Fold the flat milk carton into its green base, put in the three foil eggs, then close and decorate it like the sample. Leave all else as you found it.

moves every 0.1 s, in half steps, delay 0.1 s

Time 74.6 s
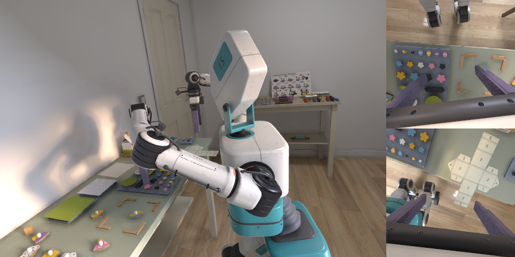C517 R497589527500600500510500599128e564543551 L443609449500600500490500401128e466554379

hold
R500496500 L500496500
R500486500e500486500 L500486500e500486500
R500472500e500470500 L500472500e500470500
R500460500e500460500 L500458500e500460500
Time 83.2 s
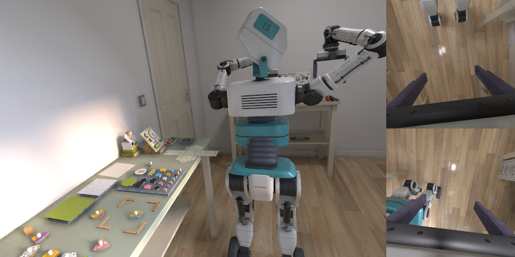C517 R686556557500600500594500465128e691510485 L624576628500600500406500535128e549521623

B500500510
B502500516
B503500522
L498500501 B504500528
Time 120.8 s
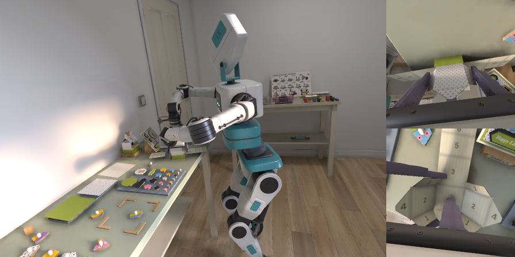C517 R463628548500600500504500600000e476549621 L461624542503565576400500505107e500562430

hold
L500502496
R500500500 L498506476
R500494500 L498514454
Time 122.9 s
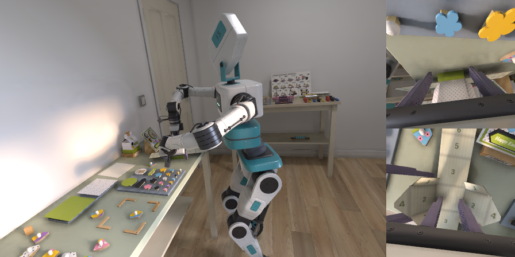C517 R463627548500600500504500600041e476548621 L461632533503565576400500504097e505566427

hold
L500500500500500500497
hold
R500506500
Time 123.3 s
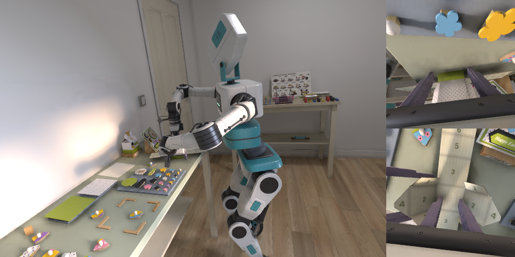C517 R463627548500600500504500600041e476548621 L461632533503565576400500504088e505566427

R500510500 L501500502
R500508500 L501500515
L501498531
L500488534
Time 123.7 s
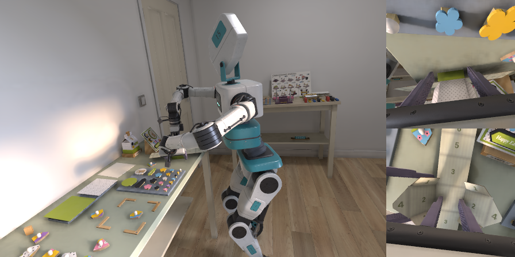C517 R463628548500600500504500600041e476549621 L461632534503565576400500504088e504566427

L501474527
L503458526
R502508495499500498500 L503450526
L501468527503500501497
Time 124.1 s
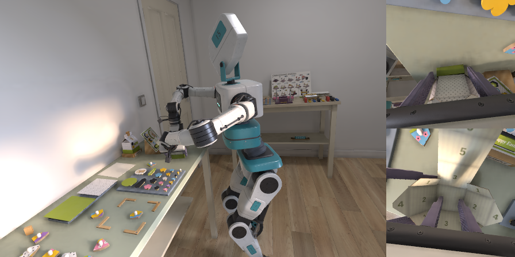C517 R463628548499600500504500600040e476549621 L461628539503566575400500504089e501563429

L501500522503500501496
L501524520
L500534513502500499503
R502500499 L500524509
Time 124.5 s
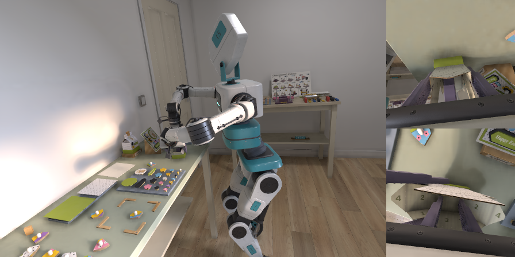C517 R463628548500600500504500600041e476549621 L461626544503564576400500504085e499563432

R504496500
hold
hold
R500498500500500500506 L499500498498500501494
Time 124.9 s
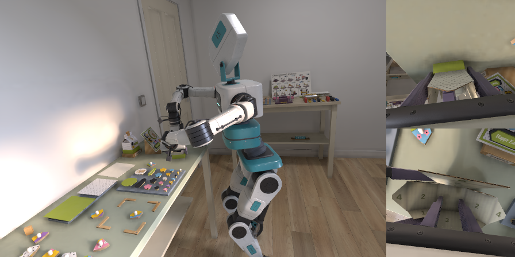C517 R464628548500600500504500600041e476549621 L461629545503564577400500504088e498565433

hold
hold
hold
L500500500500500500494
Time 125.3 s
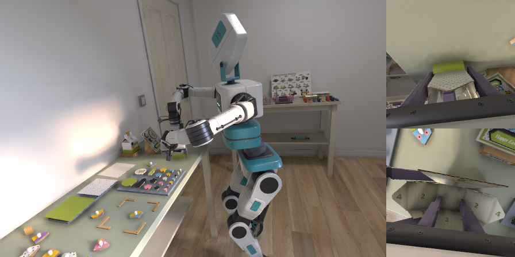C517 R464628548500600500504500600047e476549621 L461629545503564576400500504083e498564433

hold
L500500500500500500494
hold
hold
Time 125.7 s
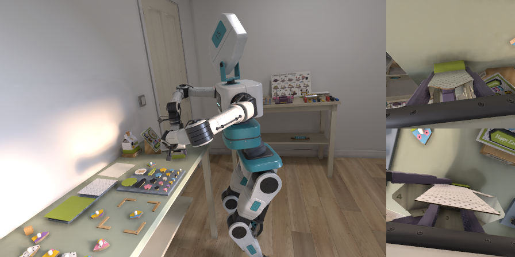C517 R464628548500600500504500600047e476549621 L461629545503564576400500504075e498564433

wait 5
L500500500500500500510
L500500500500500500508
hold
hold
hold
L500500500500500500497
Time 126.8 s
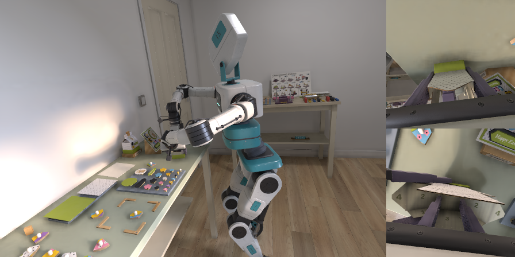C517 R464628548500600500504500600047e476549621 L461629545503564576400500504083e498564433

hold
hold
L500494500
L500482500500502500500
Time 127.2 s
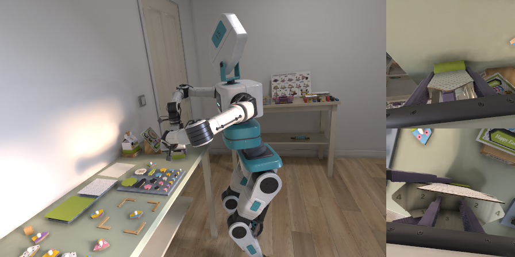C517 R464628548500600500504500600047e476549621 L461629545503564576400500504080e498564433

R503500501 L500476500
R503500501500502500500 L500484500500500500503
hold
hold
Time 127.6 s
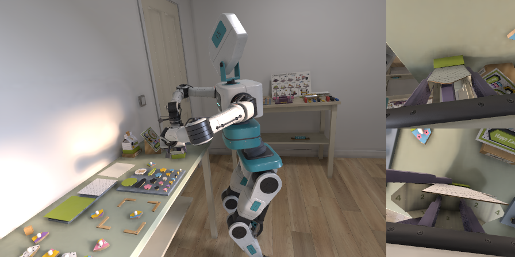C517 R464627548500600500505500600047e476549621 L461626545503565576400500505080e498563432

L500500500500500500494
L500500500500500500494
hold
hold
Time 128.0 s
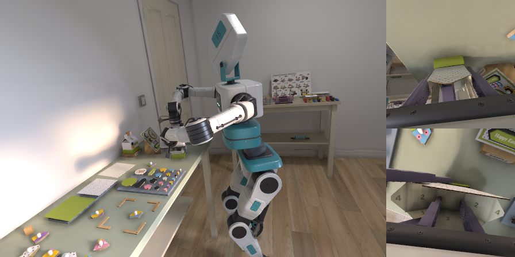C517 R464627548500600500505500600047e476549621 L461626545503565576400500505080e498563432

L500502500500500500497
hold
L500500500
hold
